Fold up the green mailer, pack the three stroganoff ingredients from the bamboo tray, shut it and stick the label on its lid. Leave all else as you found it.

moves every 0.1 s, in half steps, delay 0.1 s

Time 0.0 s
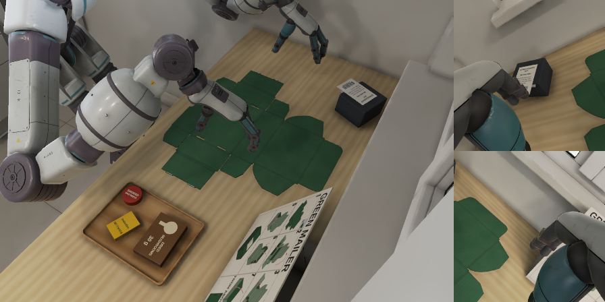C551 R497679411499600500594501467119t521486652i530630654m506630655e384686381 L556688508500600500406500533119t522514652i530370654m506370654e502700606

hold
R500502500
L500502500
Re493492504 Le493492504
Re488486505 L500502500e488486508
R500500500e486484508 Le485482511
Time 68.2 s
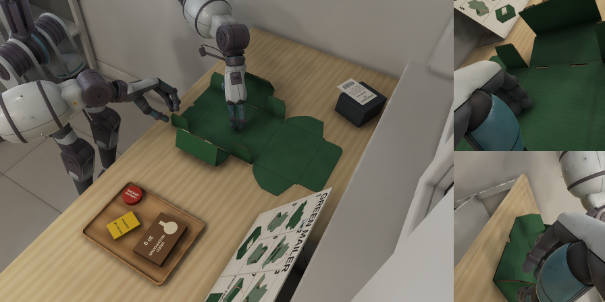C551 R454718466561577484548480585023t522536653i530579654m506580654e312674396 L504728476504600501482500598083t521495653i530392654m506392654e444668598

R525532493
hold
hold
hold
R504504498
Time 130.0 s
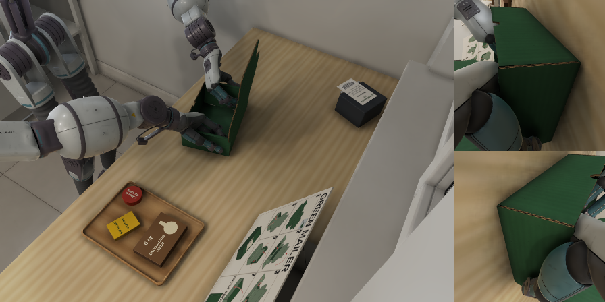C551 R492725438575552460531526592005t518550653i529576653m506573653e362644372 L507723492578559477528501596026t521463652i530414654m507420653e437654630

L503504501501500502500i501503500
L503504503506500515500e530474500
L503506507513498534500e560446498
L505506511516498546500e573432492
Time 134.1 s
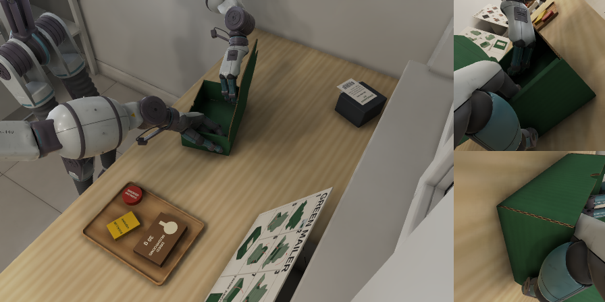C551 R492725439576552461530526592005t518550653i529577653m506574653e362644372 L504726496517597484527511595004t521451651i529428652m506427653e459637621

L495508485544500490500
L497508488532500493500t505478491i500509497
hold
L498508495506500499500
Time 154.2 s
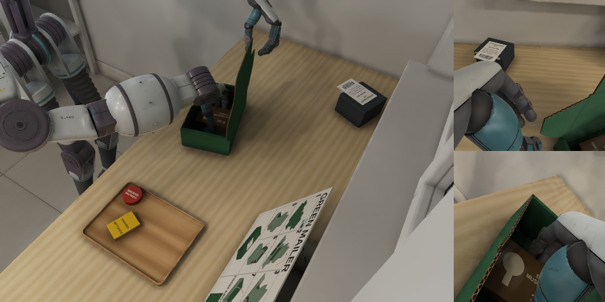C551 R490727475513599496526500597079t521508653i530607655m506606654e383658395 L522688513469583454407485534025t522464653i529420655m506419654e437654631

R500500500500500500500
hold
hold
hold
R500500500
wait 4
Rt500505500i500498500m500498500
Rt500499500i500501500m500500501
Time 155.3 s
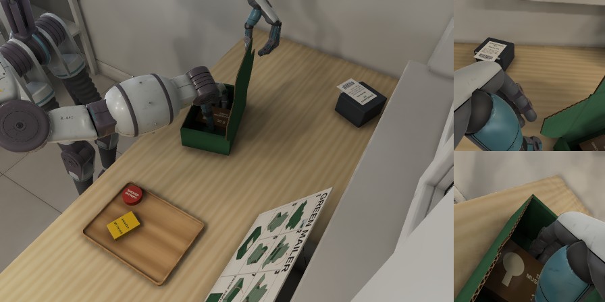C551 R490727475513599497526500597082t521506653i530608655m506608655e383658395 L522688513469583454407485534025t522464653i529420655m506419654e437654631

Rm500501500
Ri500501500
Rt500499500i500501500m500501499
Rt500499500i500502500m500502500
Rt500495500i500506500m500506500
Rt500495500i500505500m500506500
Rt501497500m500504500
Rt501500500
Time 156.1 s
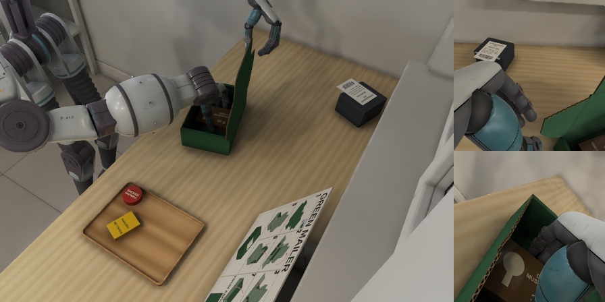C551 R490727475513599496526500597093t521501653i530614655m506614655e383658395 L522688513469583454407485534025t522464653i529420655m506419654e437654631

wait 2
R500454500
R497408499
R498380496
R489392490
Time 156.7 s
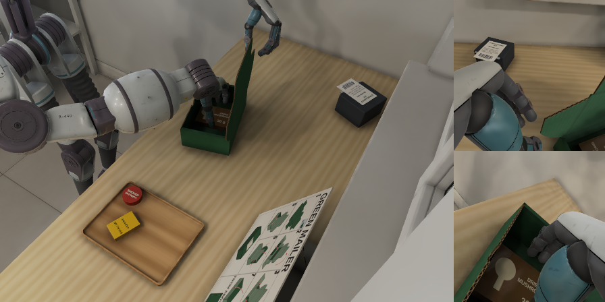C551 R490715475514599496526500597092t522502653i530614655m506614655e384654391 L522687513470583454407485534025t522464653i529420655m506419654e437654631

R477418458
R461446421
R449470398
R444478393501502502500t500502500i500499500m500498500e428464436
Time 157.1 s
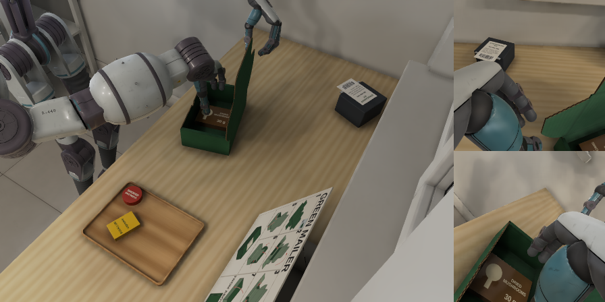C551 R484699464514599496526500597092t522502653i530614655m506614655e376647380 L522688513469583454407485534025t522464653i529420655m506419654e437654631

R444482398501514502500t500505500i500496500m500495500
R445484404501528502500
R448492420503544501500t500504500i500495500m500496500
R455494437504558500500t500504500i500498500m500499500
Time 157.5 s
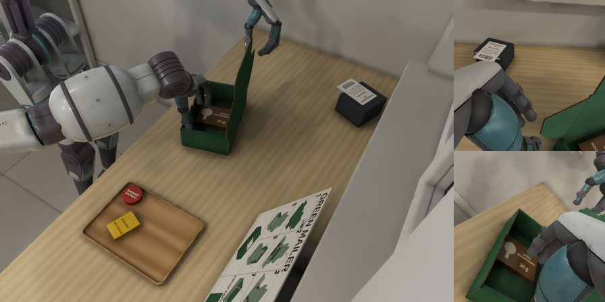C551 R472696443512599495539500592084t522506653i530610655m506610655e357641368 L522688513469583454407485534025t522464653i529420655m506419654e437654631

R461498451506564499500t500501500m500499500
R464500459506564499500t500502500i500499500m500499500
R466502462504562500500t499500500
R467500464504562500500
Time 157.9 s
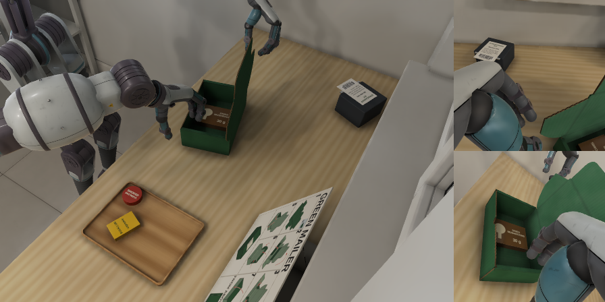C551 R464695433510599494575496566080t522508653i530608655m506609655e339640365 L522688513469583454407485534025t522464653i529420655m506419654e437654631

R469500464504564500500
R466502462504564498500
R466502462504564498500
R466504462504564500500
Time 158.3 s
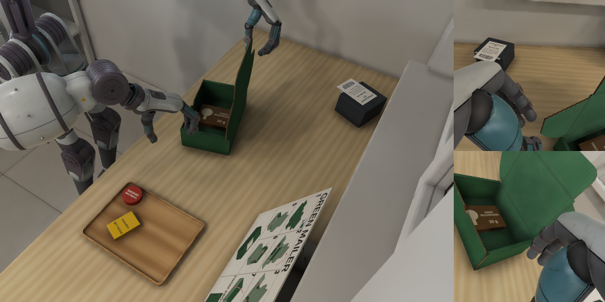C551 R457695425507600494597495525080t521508653i530608655m506608655e327644367 L522688513469583454407485534025t522464653i529420655m506419654e437654631

R468506462503564501500
R465508461503564501500
R464510459503564501500
R462514458503564501500
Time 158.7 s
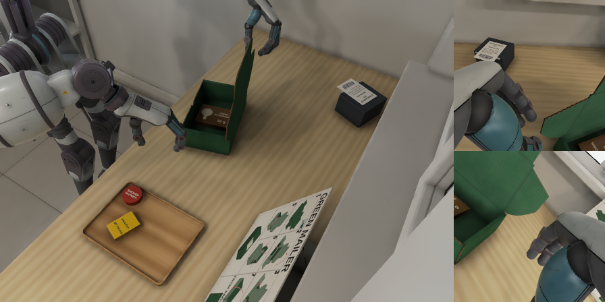C551 R450696417504600495598495480080t521508653i530608655m506608655e319650371 L522688513469583454407485534025t522464653i529420655m506419654e437654631

R461518456503564501500e480532529
R458524455503564501500e482532528
R456532449503564501500
R452544445503564503500
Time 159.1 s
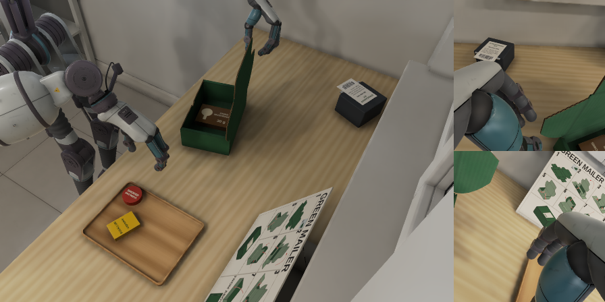C551 R442700407503600497578496438080t521508653i530608655m506608655e314656377 L522688513469583454407485534025t522464653i529420655m506419654e437654631

R450548441503564503500
R450550446503560503500
R467536464501538502500e489518520
R487516486499516503500
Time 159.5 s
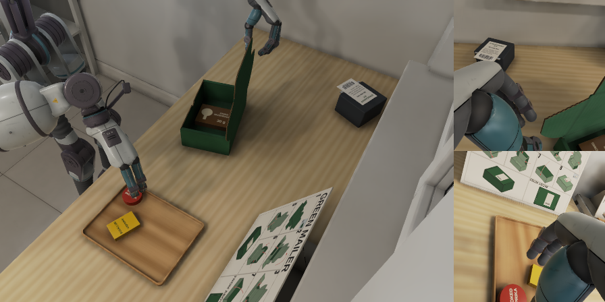C551 R432709396502600500545499411080t521508653i530608655m506608655e309662383 L522688513469583454407485534025t522464653i529420655m506419654e437654631

hold
hold
hold
hold
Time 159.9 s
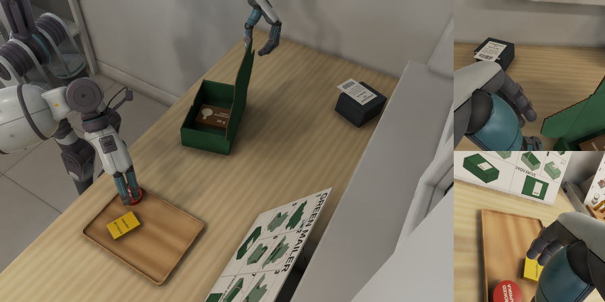C551 R432710395501600499543499409080t521508653i530608655m506608655e310662383 L522688513469583454407485534025t522464653i529420655m506419654e437654631

hold
R499502503
hold
hold
hold
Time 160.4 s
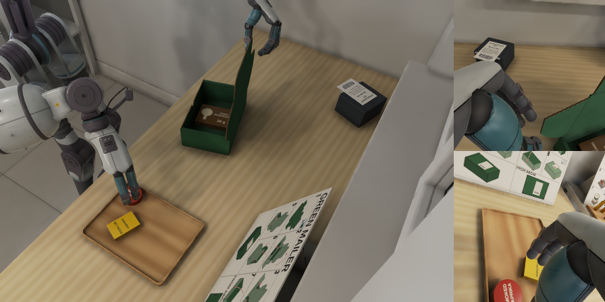C551 R431710395501600499543499410080t521508653i530608655m506608655e310662383 L522688513469583454407485534025t522464653i529420655m506419654e437654631

R502532499502514499500t500503500i500497500m500496500
R504564498502524499500t500505500i500495500m500495500
R503574501501520502500m500495500
R503558501t501500500i500499500m500499500e504518520
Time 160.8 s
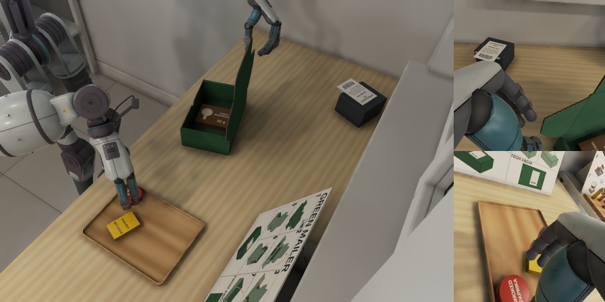C551 R432720395500600500532500405072t521512653i530604655m506604655e311668389 L522688513469583454407485534025t522464653i529420655m506419654e437654631

R502542499t500504500i500498500m500498500
R500530500t500501500i500499500
R498520501t500502500
R496514502502500499500i500499500
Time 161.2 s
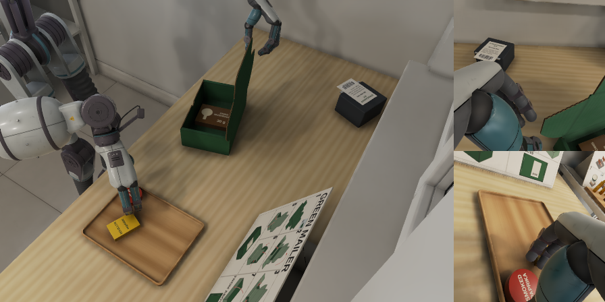C551 R432725395501600498531498405067t521514653i530603655m506599653e312669391 L522688513469583454407485534025t522464653i529420655m506419654e437654631

hold
Rm500503501
hold
R500502500t500502500i500498500m500498500
